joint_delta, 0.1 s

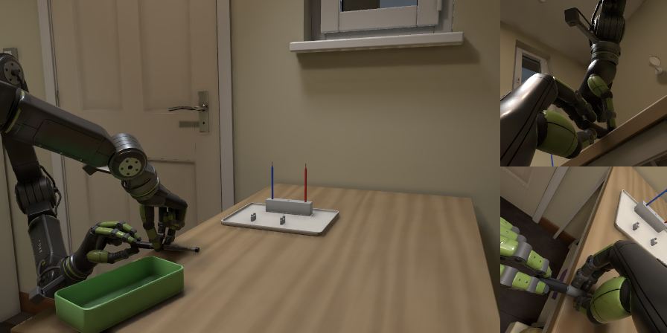R joints 86 1 -118 60 -52 31 139, 516 110 14, -1 1 -100, 18 98 1, 6, tips 12 35 124, 24 54 124, 7 57 125, -10 43 56, -22 42 51. L joints 4 12 -49 68 -130 -80 139, 455 104 8, 100 8 1, 1 -2 -100, 5, tips 15 -35 124, 25 -55 125, 6 -54 126, -10 -43 56, -22 -42 50. Torso joints 369. Base. Camera 929 -666 317, -27 95 -17, 96 27 -2

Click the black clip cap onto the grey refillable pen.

R487497500489500500490494t507531487i497490496m498485492r500500500l500500500 L500500500501500501499495t501490497i498506498m500504498r500500500l501501501 B500500500
